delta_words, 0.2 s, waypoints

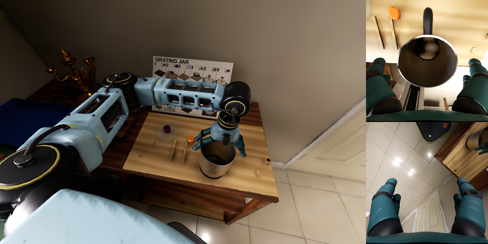R 420 136 22, 0 100 0, -48 0 88, 112, tips 19 -66 131, 19 66 131, -19 66 131, -19 -66 131. L 126 450 271, -1 100 -1, 99 1 -15, 112, tips 19 83 121, 19 -82 121, -19 -82 121, -19 82 121. Base. Head 33 49. Camera 617, 0 75 66, 100 0 0

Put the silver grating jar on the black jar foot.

R tipaway 0i500500500m500500500r500500500 L down 21 tipaway 0 B500500500
